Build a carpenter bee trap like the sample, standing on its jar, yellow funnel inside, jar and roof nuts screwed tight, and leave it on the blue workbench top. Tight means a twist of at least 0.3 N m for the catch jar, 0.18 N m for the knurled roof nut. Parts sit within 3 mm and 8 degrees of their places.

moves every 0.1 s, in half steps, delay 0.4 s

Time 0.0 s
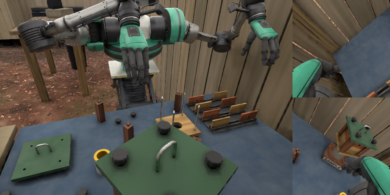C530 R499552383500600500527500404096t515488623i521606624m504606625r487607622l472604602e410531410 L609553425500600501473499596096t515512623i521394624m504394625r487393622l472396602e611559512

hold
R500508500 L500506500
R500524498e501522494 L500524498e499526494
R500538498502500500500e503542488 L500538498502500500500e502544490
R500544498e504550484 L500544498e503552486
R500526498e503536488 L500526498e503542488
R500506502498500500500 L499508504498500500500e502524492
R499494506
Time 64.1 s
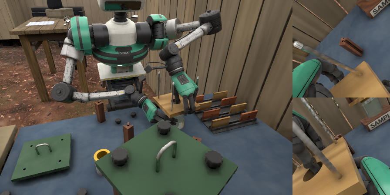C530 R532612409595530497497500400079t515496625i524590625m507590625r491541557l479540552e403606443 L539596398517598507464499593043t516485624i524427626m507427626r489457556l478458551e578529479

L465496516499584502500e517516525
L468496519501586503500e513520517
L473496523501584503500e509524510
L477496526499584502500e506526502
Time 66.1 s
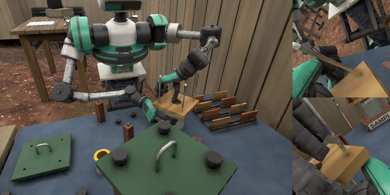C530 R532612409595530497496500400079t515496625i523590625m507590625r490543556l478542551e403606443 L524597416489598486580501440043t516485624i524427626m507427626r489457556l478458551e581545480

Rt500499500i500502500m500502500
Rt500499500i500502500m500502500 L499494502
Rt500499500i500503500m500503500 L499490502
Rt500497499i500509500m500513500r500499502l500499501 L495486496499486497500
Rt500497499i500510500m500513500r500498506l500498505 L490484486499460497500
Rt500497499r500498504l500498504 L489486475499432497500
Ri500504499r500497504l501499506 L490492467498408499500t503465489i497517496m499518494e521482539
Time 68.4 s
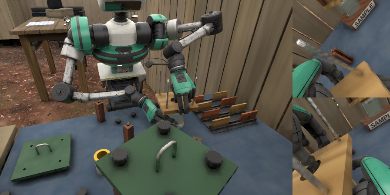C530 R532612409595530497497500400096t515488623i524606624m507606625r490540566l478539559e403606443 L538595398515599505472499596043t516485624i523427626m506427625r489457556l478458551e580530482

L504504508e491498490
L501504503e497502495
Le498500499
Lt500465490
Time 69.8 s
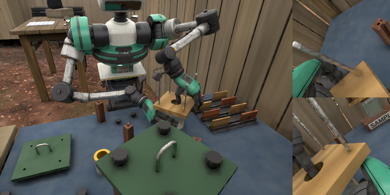C530 R532612409595530497497500400094t515493624i524601625m507603625r490540566l478539559e403606443 L545597403508598515414500551043t516485624i523427626m506427625r489457556l478458551e573528473

Ri500495500m500495500
Ri500501500m500495500
Ri500501500m500495500
Rt500503501i500499500m500499500 Lt499465490
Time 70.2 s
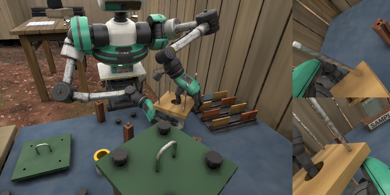C530 R532612409595530497497500400084t515496624i524593625m506596625r490540566l478539559e403606443 L545597403508598515414500551043t516485624i523427626m506427625r489457556l478458551e573528473

Rt500515502i500493501m500495500r500501499l500500499
Rt501528500i499486500m500488499r500500497l500500497
Rt502540498i499481500m499482498l501500497
Rr500500497
Rt502539497i499481500m500482498r500500497l501501498 L498496499500506500500
Rm500482498r500500497l501501498 L494496492500524500500
Rr500500497l500500498 L488496485500548500500
Rr500500497l500500498 L479496482499568502500e522498529
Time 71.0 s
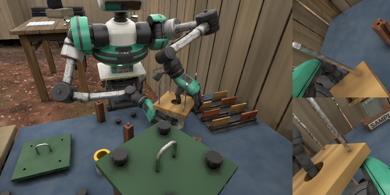C530 R532612409595530497497500400079t515498624i524591625m506592625r490540564l479539557e403606443 L545597403508599515414500551043t515485624i523427626m506427625r489457556l478458551e573528473

L472496482499582502500e526500534
Rr499501498l500501498 L467496485500588500500e530506537
L465496490500588500500e526506536
L463498496500588500500e529510539
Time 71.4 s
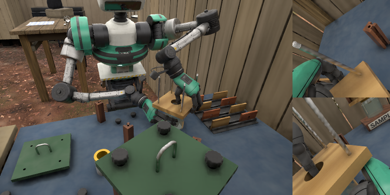C530 R532612409595530497497500400078t516498625i524591625m507592625r491540560l479540554e403606443 L544597402511598513424500565043t515485624i523427626m506427625r489457556l478458551e574528475

Rt502538497r500501499l500501499 L464498501499588502500e524514535
L464496507499588502500e523516531
L465496511500588500500e520516528
Rr500501499 L467498516500588500500e514518520
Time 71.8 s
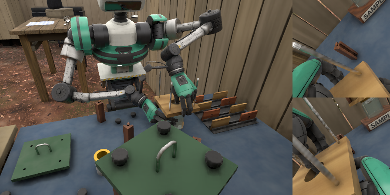C530 R532612409595530497497500400078t515498624i524591625m507592625r490541558l479541552e403606443 L538597398517598505475499597043t515485624i523427626m506427625r489457556l478458551e580529482

L473496518499582502500e510516514
L479496518499568502500
L486496516500552500500
L490498511502536501500
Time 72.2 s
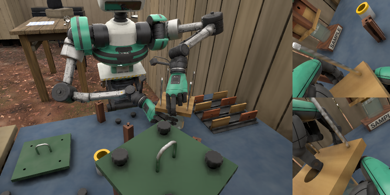C530 R532612409595530497497500400078t515498624i524591625m507592625r490541557l478542551e403606443 L530597398517598494538499592043t515485624i523427626m506427625r489457556l478458551e584532488

L493496508502526501500
L495496509503522499500
L494496511501524498500
L496496511500524500500
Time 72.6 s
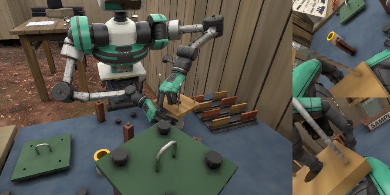C530 R532612409595530497496500400078t515498624i524591625m507592625r490542556l478542551e403605443 L525597401511598486578500562043t515485624i523427626m506427625r489457556l478458551e586536490

L497496509500524500500
L497496509501524498500
L494498511501524498500
L496498511501524498500
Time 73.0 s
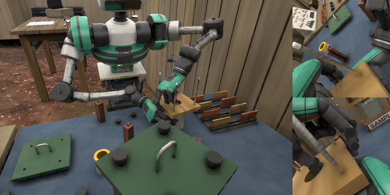C530 R532612409595530496496500400078t515498624i524591625m507592625r490542556l478542551e403605443 L524597403508599485588500547043t515485624i523427626m506427625r489457556l478458551e586538490

L496498511501522498500
L499496508501516498500e497496495
L500496506501510498500
L498498506502508501500
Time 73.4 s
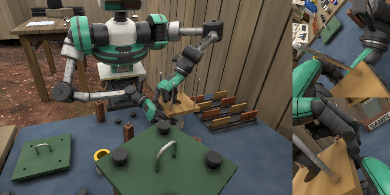C530 R532612409595530496496500400078t515498624i524591625m507592625r490542556l478542551e404606443 L523597405506598484595500532043t516485624i523427626m506427625r489457556l478458551e586541489

Rt503538497i498481499r500501500 L498498506502510501500
L499498508501510498500
L497498508501510498500
L498498506501510498500t497465490
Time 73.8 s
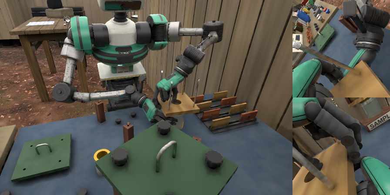C530 R532612409595530496495500400078t516498624i524591626m507592625r490542556l478542551e404606443 L523597406504598483598500521043t516485624i523426626m506427625r489457556l478458551e586541488

L500498506501510498500
L500496506501510498500
L500498506500510500500
L500498506500508500500
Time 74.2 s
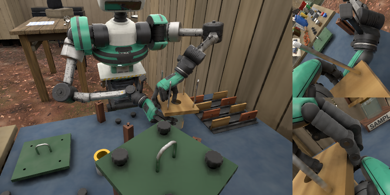C530 R532612409595530495495500400078t516497624i524590625m507591625r490543556l478542551e404606443 L522597407503599483599500515043t516485624i523426626m506427625r489457556l478458551e586542488

L500498506501508498500
L498498506501510498500
L498498506501510498500
L499498508501510498500
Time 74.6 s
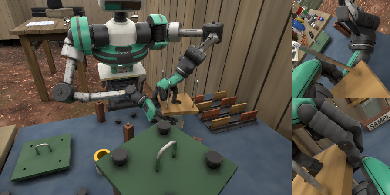C530 R532612409595530495495500400078t516497624i524590625m507591625r490543556l478542551e404606443 L522597407501598483600500509043t516485624i522426626m506427625r489457556l478458551e586542488

L499498508501510498500
R500498500500500500500 L500496500500498500500t496465490i500518496
Rt501539497i499483500m499485499
hold
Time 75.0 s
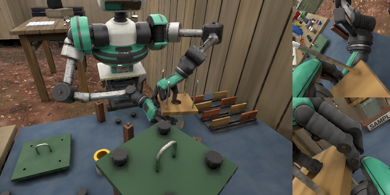C530 R532612409595530495495500400078t517497624i524590625m507591625r490543556l478542551e404606443 L522597408501598482600500505043t516485624i522426626m506427625r489457556l478458551e586543487

hold
hold
Rt500522501i499490501m500491500 L497496501500498500500
Rt500502500i500499500m500499500 L498496499500496500500t495465490
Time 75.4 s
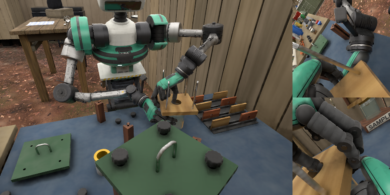C530 R532612409595530493493499400078t517497624i524590625m506591625r490543556l478542551e404607444 L522597408500598482600501505043t516485624i523426626m506427625r489457556l478458551e586543487

Rt500499500i500501500m500501500 L500496500501496498500
Rt500499500i500501500m500501500 L501496498501496498500
Rt500499500i500502500m500502500
Rt500498500i500502500m500502500 Lt500464490i499515497
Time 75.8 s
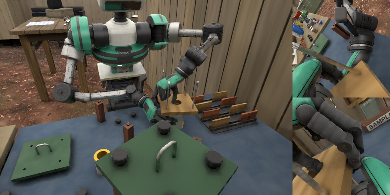C530 R532612409595530494494499400079t517497624i524591625m506592625r490543556l478542551e404607444 L522597408500598482600501507043t515485624i523427626m506427625r489457556l478458551e586543487

Rt499493499i500509500m500509500r500498502l500499501
Rt499493499i500512498m500514500r500499504l501498505
R499500502t499495499i500509498m500514499r500499503l500499503
R499500502i500503500m500506500r500499506l501498504 Lt504465490
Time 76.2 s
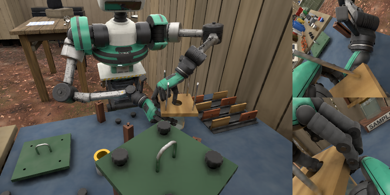C530 R532612408595530494494500400084t517495624i523595625m506595625r490543556l478542551e404606443 L522597407501599483600501510043t511485624i524428626m507427625r489457556l478458551e586543488

Rm500499500l501498503 L497496501499500497500
Rm500496501r500499505
Rr500500502l500500502 L499494502t505464490i498515496
Rr500500502
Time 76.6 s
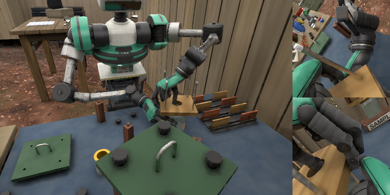C530 R532612409595530495495500400096t516488623i524607623m506610625r490541560l478540555e404606443 L522597407501599483600501509043t509485624i524428626m507426625r489457556l478458551e586543488

hold
Rl500501501 Lt505464490
L501496503
Ri500501500l500500501
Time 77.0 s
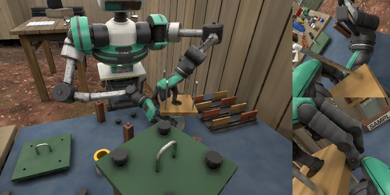C530 R532612409595530495495500400096t516488623i524605624m506606626r490540565l479538558e404606443 L522597407501598482600500509043t511485624i524428626m507427625r489457556l478458551e586543488

hold
hold
Lt505464490
hold
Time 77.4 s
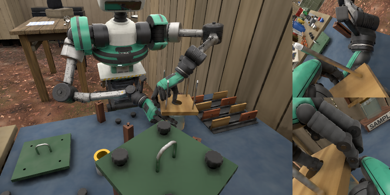C530 R532612409595530495495500400096t516488623i523605625m506606626r490540566l479539559e404606443 L522597407501598482600501509043t513485624i523428626m507427625r489457556l478458551e586543488

hold
hold
hold
Lt506464490
hold
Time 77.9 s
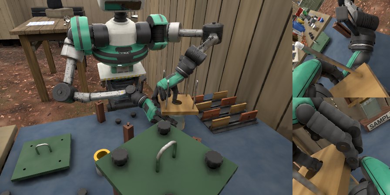C530 R532612409595530495495500400096t516488623i524606624m506606626r490540566l479539560e404606443 L523597407501598482600500509043t513485624i523428626m507427625r489457556l478458551e586543488

hold
hold
hold
hold
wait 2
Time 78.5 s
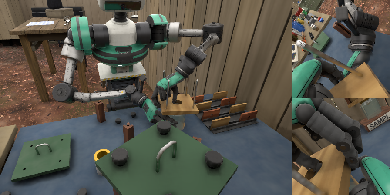C530 R532612409595530495495500400096t516488623i524606624m506606626r490540566l479539560e404606443 L523597407502598482600500509043t515485624i523428626m507427625r489457556l478458551e586543488

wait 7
R472498501
R442498502
R421498503e421482509
R412496504e413472509 Lt506464489
R408482503e408462511
R409464501e409450507 L499494502
R423438491499496502500e423434491 L494478498
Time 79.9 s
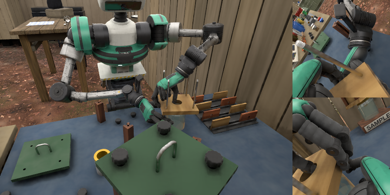C530 R526612409595530495495500400096t516488623i524606624m506606626r490540566l479539560e398606445 L523597407501598482600500509043t515485624i523428626m507427625r489457556l478458551e586543488

R443416481500494506500e439422475 L488462492
R463400473499492508500e460414463 L467468474501502498500t500464489i499518495
R475396466499490508500e474414459 L446486459501504498500
R481396464499490508500e481418464 L433496448501506498500
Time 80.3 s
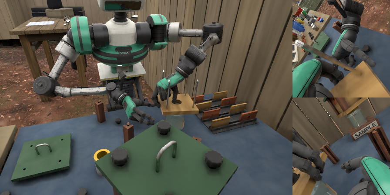C530 R507608409595530495495500400096t516488623i524606624m506606626r490540566l479539560e379597447 L523597407502598482600500509043t518485624i523427626m507427625r489457556l478458551e586543488

R481394462499490508500e484420471 L433498448501506498500t498464490i498517496
R480392464499490510500 L448506461
R475396466501490511500 L469516479499502497500
R463406471500488513500 L487512494
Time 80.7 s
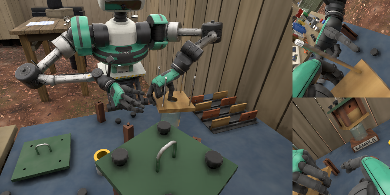C530 R498589404594535500500499400096t516488623i524606624m506606626r490540566l479539560e369580440 L516592402501598483600500508043t520485624i524427626m507428625r489457556l478458551e582541481

R451418475496482518500
R443438481489474526500
R439458488484464535500 Lt499464489i499517496
R435474493480458540500 L500496500
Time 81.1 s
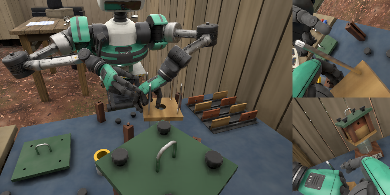C530 R493567396591542506507499400096t516488623i524606624m506606626r490540566l479539560e366564435 L505595394501599483600500504043t518485624i523427626m506428625r489457556l478458551e573541470

R431484498478456539500
R427490503478458539500
R426494507480458542500
R425496509480458542500 Lt499464489
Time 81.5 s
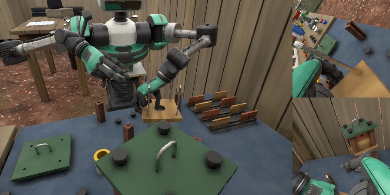C530 R481554392579559518525496403096t516488623i524606624m506606626r490540566l479539560e361553438 L504595394501598483600500504043t518485624i523427626m506428625r489457556l478458551e573542470

R426496513478458541500
R425498523475458538500
R422498531470458532500
R418500542465458528500
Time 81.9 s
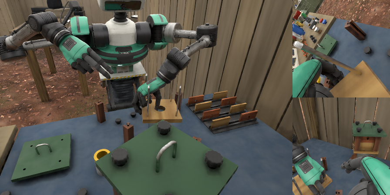C530 R465553393551582528555494417096t516488623i524606624m506606626r490540566l479539560e359550440 L504595393501598483600500504043t517485624i523427626m506428625r489457556l478458551e573542470

R418500550462458525500
R422502556463460523500
R426502555466462520500
R440502545473470516500
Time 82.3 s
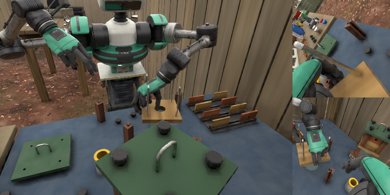C530 R448552397519596521579498438096t516488623i524606624m506606626r490540566l479539560e357548442 L504595393501599483600500504043t515485624i523427626m506427625r489457556l478458551e573542470

R457502534481478513500
R479502518489488507500
hold
hold
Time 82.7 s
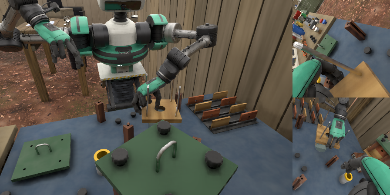C530 R430552407500600497593499464096t516488623i524606624m506606626r490540566l479539560e348544459 L504595393501599483600500504043t515485624i523427626m506427625r489457556l478458551e573542470

hold
hold
hold
R497500503
